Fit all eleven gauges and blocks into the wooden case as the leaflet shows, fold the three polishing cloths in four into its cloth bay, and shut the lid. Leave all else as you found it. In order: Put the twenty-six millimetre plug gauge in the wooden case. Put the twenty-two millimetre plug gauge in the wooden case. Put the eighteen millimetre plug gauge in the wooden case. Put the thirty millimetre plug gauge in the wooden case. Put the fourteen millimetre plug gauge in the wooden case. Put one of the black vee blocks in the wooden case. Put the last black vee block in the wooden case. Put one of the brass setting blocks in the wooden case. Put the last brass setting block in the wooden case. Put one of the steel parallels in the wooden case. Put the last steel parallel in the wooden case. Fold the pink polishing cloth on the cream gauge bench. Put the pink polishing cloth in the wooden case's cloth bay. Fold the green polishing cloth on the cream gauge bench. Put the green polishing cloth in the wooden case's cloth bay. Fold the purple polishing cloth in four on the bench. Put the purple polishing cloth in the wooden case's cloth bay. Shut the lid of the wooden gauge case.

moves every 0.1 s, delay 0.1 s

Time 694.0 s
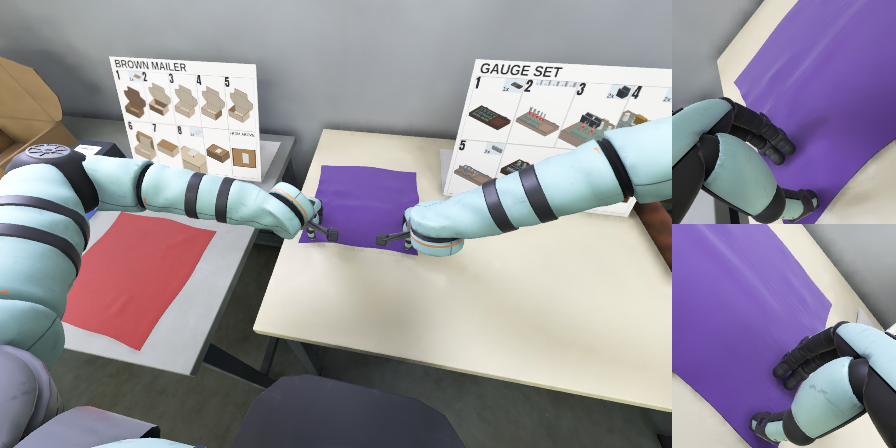C552 R535625335500600500516500599032t513518605i517563605m503562605e582530292 L483625342500600500484500401034t513484604i518437605m503437605e408557312 E511546

Lt500502500
Rt500497500
Rt500496500
R500498498 L500499499
R500496498501499500500t500496500 L500496499501499500500
R501492500t500498500 L500493499
R502489500501499499500t500501500 L500490500501498500500t500499500
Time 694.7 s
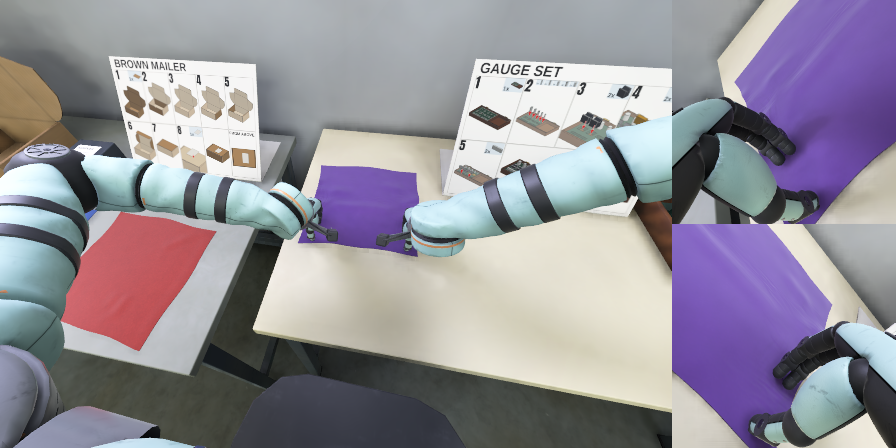C552 R535624334500600500515500599035t513515605i517563605m504562605e583530292 L482625341500600500485500401035t512485604i518438605m503437605e408557311 E511546

R503490502501499499500 L500490503501498500500
R504492506501499500500t500499500i500502500m500503500 L500491507t500502500i500497500m500497500
R505495509t500492500i500508500m500509500 L501494510t500508500i500491500m500491500
R506496511t500490500i500510500m500511500 L501496511t500510500i500489500m500489500
R506497511t500491500 L501497512
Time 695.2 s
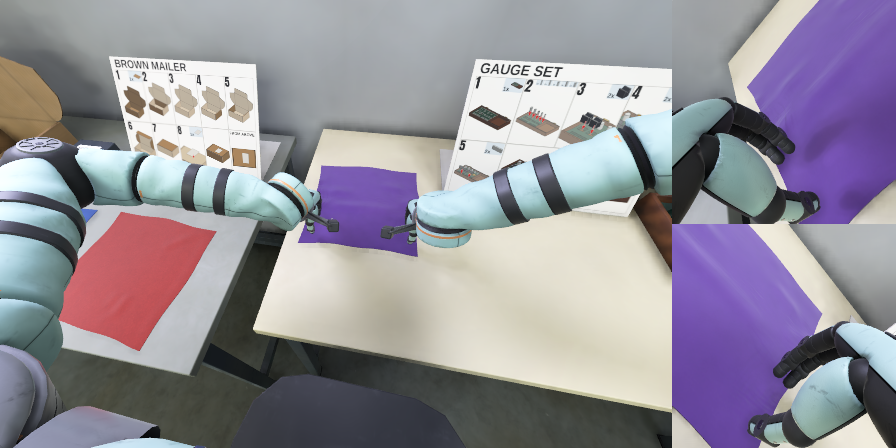C552 R536621337500600502513498599039t513514605i517565605m504565605e584527291 L482621345500600501487501401040t512487604i518435605m503435605e408555312 E511546

R505498511 L502497512
R503499511 L502498512
R502498512 L502498512
R503498512 L502498511e506498503
R503499512 L502498511e506498503
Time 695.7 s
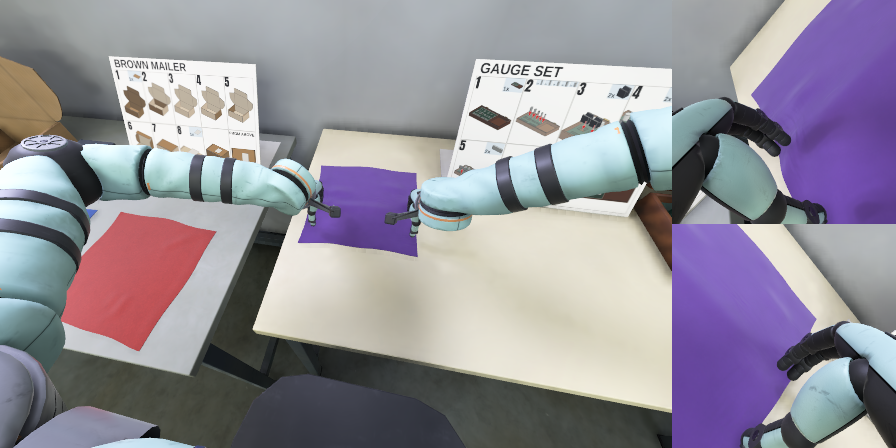C552 R538620344500600502513498599056t513505605i517573605m504573605e584528291 L483620352500600501487501401056t512495604i518426605m503426605e409555313 E511546

R502499512 L503499512e506500503
R502499512 L503499512
R503498512 L503498511
R503498512 L502498512
R503499511 L502499512
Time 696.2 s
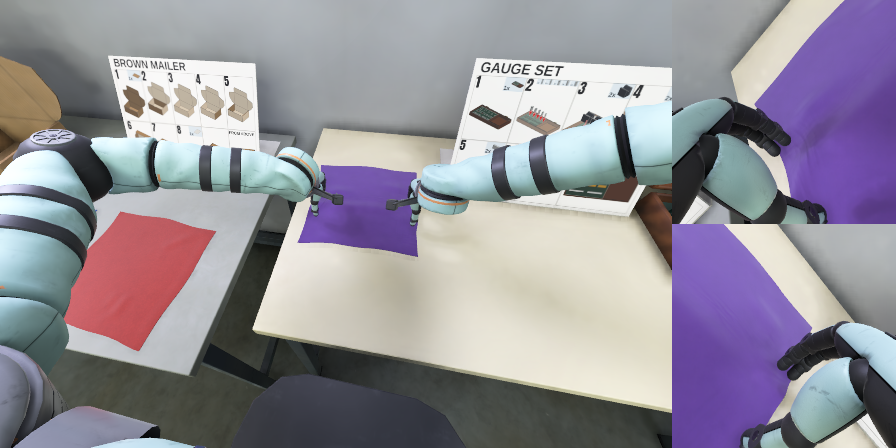C553 R540620351500600501513499599056t513505605i517573605m504574605e583529291 L484620358500600501487501401056t512495604i518426605m503426605e412554314 E511546

R502499511 L502499511
R502502509 L502501508
R501505506 L502505505
R501506502 L501507502
R501506500 L500506500
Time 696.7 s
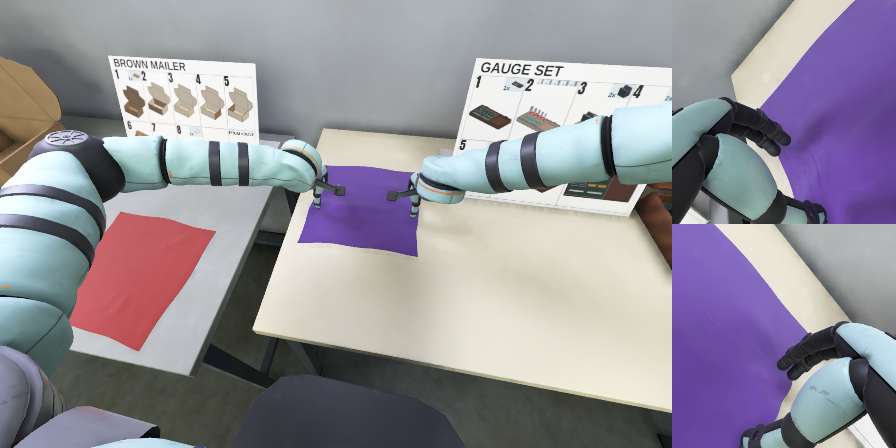C553 R541621357500600502513498599056t513505605i517573605m504574605e581532292 L485622364500600501487501401056t512495604i518426605m503426605e415555315 E511546

R500505499 L500505499
R500503498 L500503499
R500501498 L500501499
hold
hold
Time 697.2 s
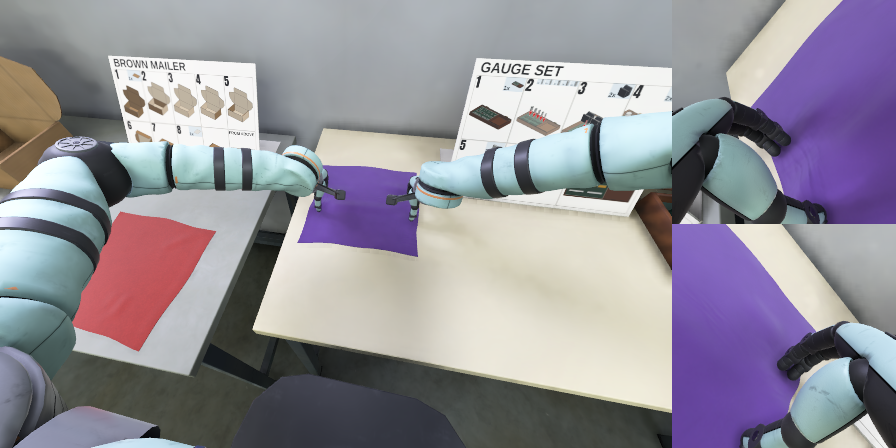C553 R541624357500600502513498599056t513505605i517573605m504574605e581534293 L485625365500600501487501401056t512495604i518426605m503426605e415557315 E511546

R500500499 L500499498
R500501499 L500500498
R500501499 L500500499
R501502499 L500501499
hold
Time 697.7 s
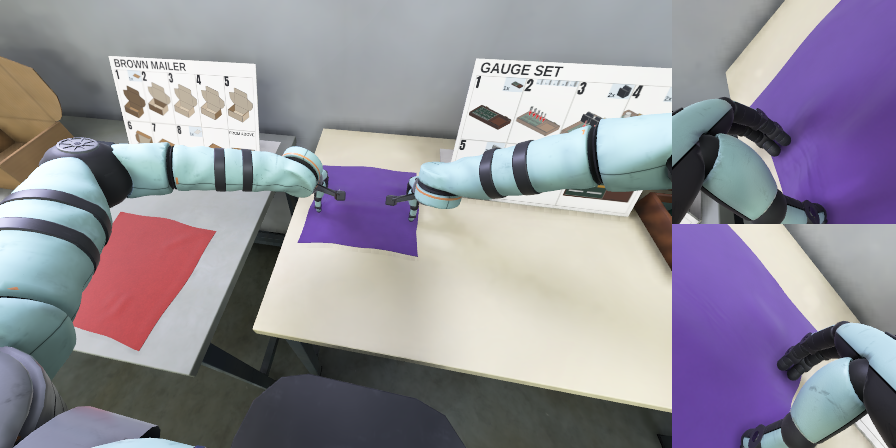C552 R541625357500600502513498599056t512505605i517573605m504574605e581535293 L485625365500600501487501401056t512494604i518426605m503426605e415558315 E511546

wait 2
Lt500501500
Rt501502499i500498500m500497500 Lt500498500i500503500m500503500
Rt501505500i500496500m500498500 Lt500495500m500501500
Rt501515500i500489500m500495500 Lt501488500i500507500m500503500
R500501499t501524497i500484498m500492499 Lt501482499i500510500m500505500
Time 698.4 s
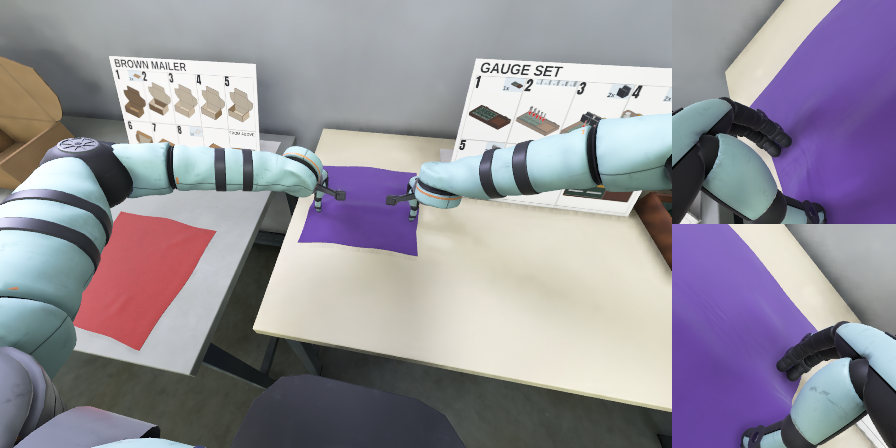C552 R541625357500600501513499599053t513505604i517570605m504572605e581535294 L485625365500600501487501401053t512493604i518429605m503427605e416558315 E511546

Rt502525496i500485498m500491499 Lt501480497i500511499m500507499
Rt502520496i500487498m500490499 Lt502479496i500513498m500509499
Rt501507499i500494500m500492500 Lt501489498m500508500
Rt499499501 Lt500498500i500504500
Rt498481503i500514502m500506502 Lt499503502m500504501
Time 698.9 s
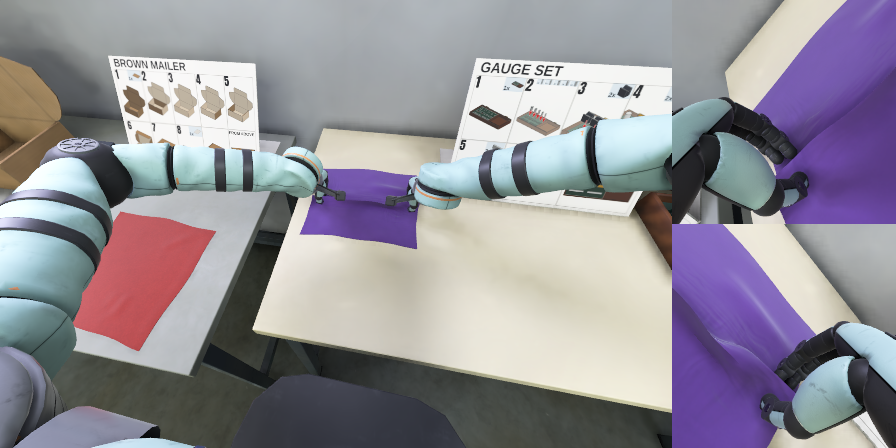C553 R541625357500600502513498599012t514531601i517552603m504560604e581535293 L485625365500600501487501401016t514470601i518444604m504438604e415558315 E511546

Rt498480503i500516502m500511502 Lt499505502
Rt499489502i500508501m500505502
Rt500491501i500503500m499505501 Lt500505501i500498501m500499500
Rt500494501 Lt499509501i500494501m500497500
Rt500494500 Lt499512502i500492501m500495501
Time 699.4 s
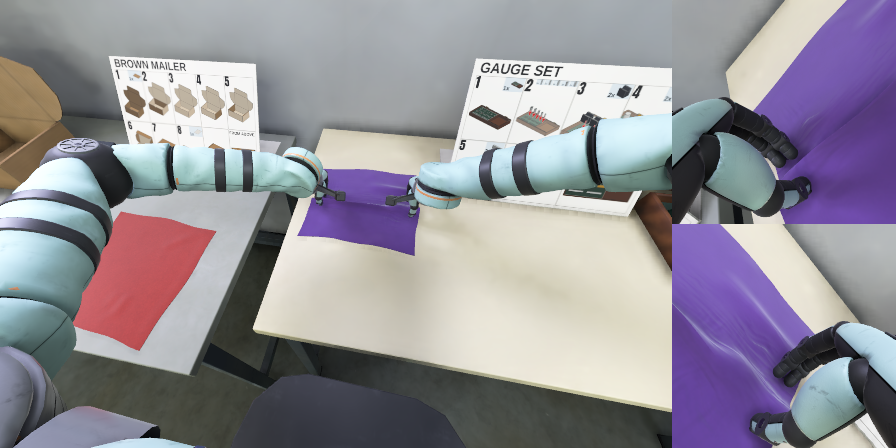C552 R541625357500600502513498599036t512516604i517564605m503566606e581535294 L485625365500600502487502401020t513474603i518443605m504440605e416558315 E511546

Rt500494500 Lt499512501
Rm500501500 Lt500511501i500494501m500497501
Rm501500500 Lt500510500i500497500m500498500
Rt500503500i500498500m501499500 Lt500508500i500499500m500498500
Rt501509500i500496500m500497500 Lt500506500
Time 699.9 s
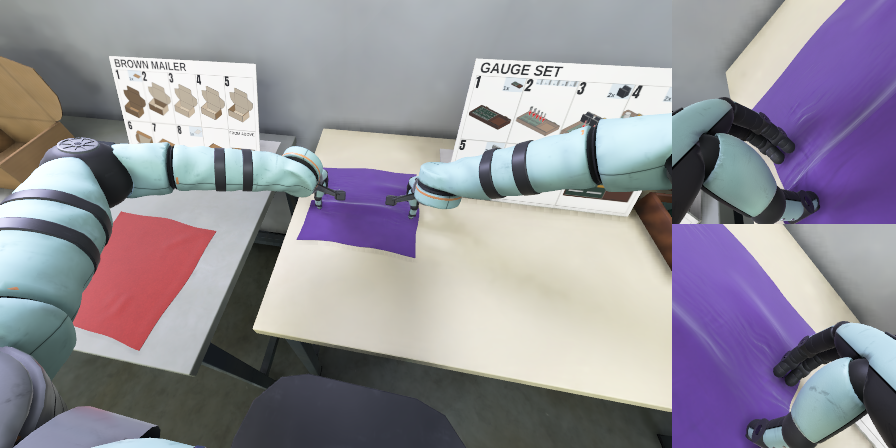C552 R541625357500600502513498599041t512512604i517564605m503567605e581535294 L485625365500600501487501401038t512486604i518435606m504435605e416558315 E511546

Rt501514499i500493499m500496499
Rt501517497i500491498m500494498 Lt500499501i500503500m500502500
Rt502524494i500486497m500491498 Lt501493500i500504500
Rt501515496i500490498 Lt502480497i500512498m500506499
Rt500505499i500496500m500496500 Lt503468491i500519495m500510497
